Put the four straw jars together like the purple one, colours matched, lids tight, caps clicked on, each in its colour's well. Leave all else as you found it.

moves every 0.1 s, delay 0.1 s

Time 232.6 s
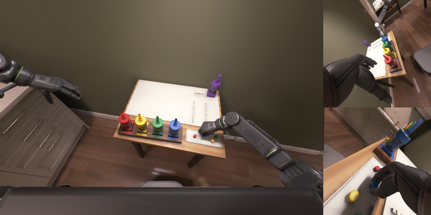C555 R563674322501600500401501511013t512524605i520549605m505550605r492533555l482533550e605604256 L402598326499600500404500473081t513510603i518411604m503410605r489410602l476412586e373544250 E500555

Rt502516495i498492497l501500498
R500497499i498491497r500500497l501500498
R500488499m500493497
R500475499r500500498l500500498
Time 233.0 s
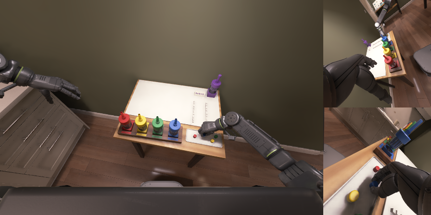C555 R563674322500600500401501511011t512526604i521549606m505550605r492533553l483533548e605604256 L402598326499600500404500473081t513510603i518411604m503410605r489410602l476412586e373544250 E500555

R500457499r500500498l500500498
R497444499
R491436499r499500498l500500498
R483434499
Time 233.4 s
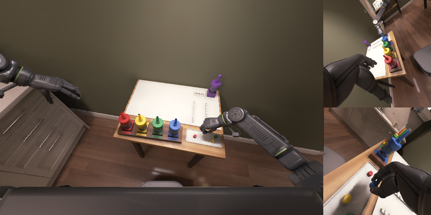C555 R563661322501600500401501512011t512526604i521549606m506550605r492533550l483533545e609600255 L402598326499600500404500473081t513510603i518411604m503410605r489410602l476412586e373544250 E500555

R473436500
R463440500r500501499l500501499
R453447501e498490525
R446454501e494490532
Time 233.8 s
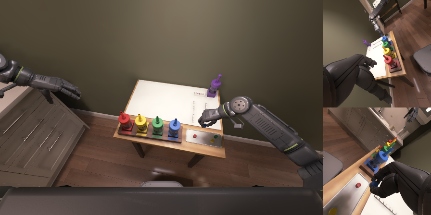C555 R554642322501600500401501512011t512526604i521549606m506550605r492534549l482534544e612595257 L402598326499600500404499473081t513510603i518411604m503410605r489410602l476412586e373544250 E500555

R441461501e488492537
R438465500r500501499l500501499e483494541
R436467500e478495543
R437470500e476492545
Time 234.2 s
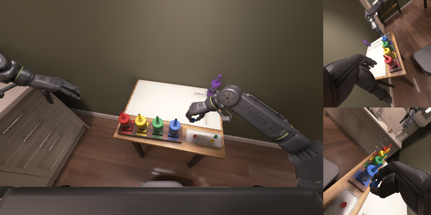C555 R536630323501600500401501512011t512526604i521549606m506550605r492534548l482535543e610592267 L402598326499600500404499473081t513510603i518411604m503410605r489410602l476412586e373544250 E500555

R447481500e475495538
R459493500
R475500499t503514495r500501499
hold
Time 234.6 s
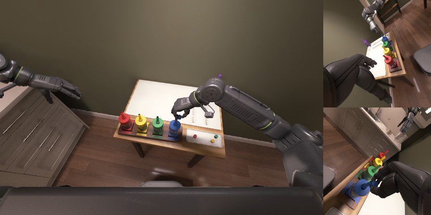C555 R520624323501600499401501511011t512526604i521549606m506550605r492535547l482535543e603591279 L402598326499600500404500473081t513510603i518411604m503410605r489410602l476412586e373544250 E500555

hold
hold
hold
hold
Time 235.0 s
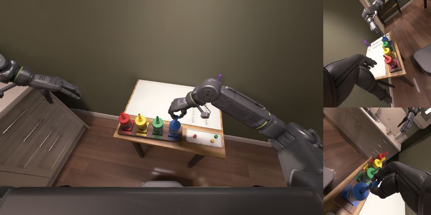C555 R517624323501600500401501511011t513525604i521549606m506550605r492536547l482535543e600591280 L402598326499600500404500473081t513510603i518411604m503410605r489410602l476412586e373544250 E500555

R501504501498500502500
R502507502496500503500
R502510501
R502511500498500502500
R502511499
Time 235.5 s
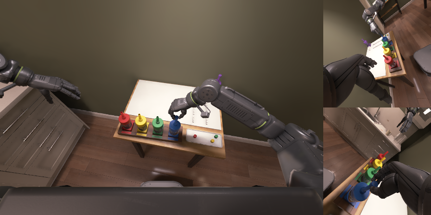C555 R517626323498600497401499511011t513525604i521549606m506550605r492536547l482535543e600592280 L402598326499600500404500473081t513510603i518411604m503410605r489410602l476412586e373544250 E500555

R501511498
hold
hold
hold
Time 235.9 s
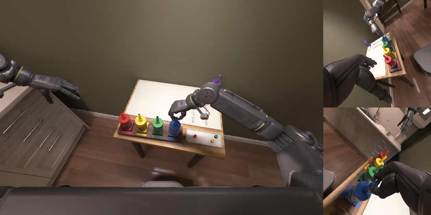C555 R518629323498600496401498512011t513525604i521549606m506550605r492536547l482535543e600593279 L402598326499600500404500473081t513510603i518411604m503410605r489410602l476412586e373544250 E500555

hold
R501500499500499500500t501511497i498493497m499496498
Rt500504499i499497499m500499499
Rt500499500i500501500m500501500
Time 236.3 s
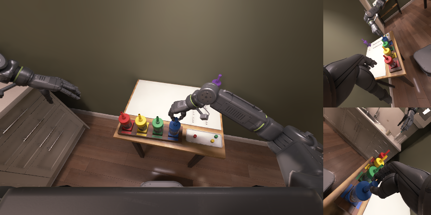C555 R517630323498600496401498512011t513526604i521549606m506550605r492536547l482535543e600594279 L402598326499600500404500473081t513510603i518411604m503410605r489410602l476412586e373544250 E500555

R501500499500500500500t500499500i500502500m501501500
Rt500498500i500502500m500502500
R501498499t500498500i500502500m500503500
R501489499t500494500i500507500m500507500r500499501l500499501
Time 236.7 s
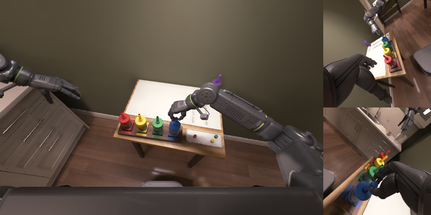C555 R518630323498600496401498511015t513523604i521551606m506551605r492536547l482535543e600594279 L402598326499600500404500473081t513510603i518411604m503410605r489410602l476412586e373544250 E500555

R503480499500501500500t500492500i499512499m500510500r500498503
R515477498500502500500t500494500i499510499r500499505l500498504
R529483497501504500500t500498500r500499504l500499503
R544500496501505500500
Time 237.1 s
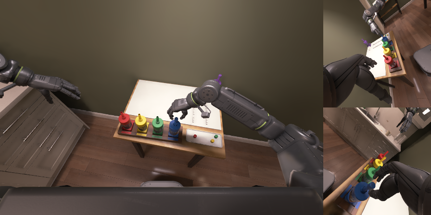C555 R518627323498600496401498511029t513518604i521559605m506559605r492534548l482534544e601592279 L402598326499600500404500473081t513510603i518411604m503410605r489410602l476412586e373544250 E500555

R554517495501506500500r500501503l501500504
R559530495501506499500r500500503
R561537495501507499500r500500504
R561539495501507499500r500500502
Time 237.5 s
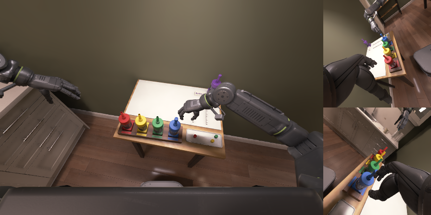C555 R530627323497600497401498517033t513517604i520563605m506562605r492534553l482533548e610588271 L402598326500600500404500473081t513510603i518411604m503410605r489410602l476412586e373544250 E500555

R561539495501507499500r500500501
R561539495501508498500
R562539494501508498500
R561539494501508498500
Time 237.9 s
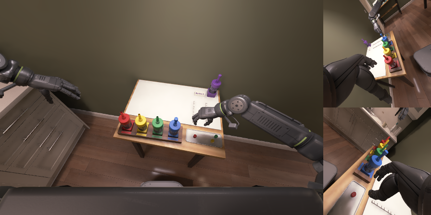C555 R551640322498600498403498525033t513517604i520563605m506562605r492534555l482533550e618585260 L402598326499600500404500473081t513510603i518411604m503410605r489410602l476412586e373544250 E500555

R561539495502507498500
R559542495502506498500
R554545495501506498500
R541545496
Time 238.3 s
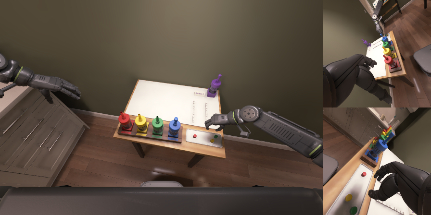C555 R570653321499600499405499533033t513517604i520563605m506562605r492534555l482533550e621582253 L402598326499600500404500473081t513510603i518411604m503410605r489410602l476412586e373544250 E500555

R526542497501503499500
R514530497
R506517498
hold
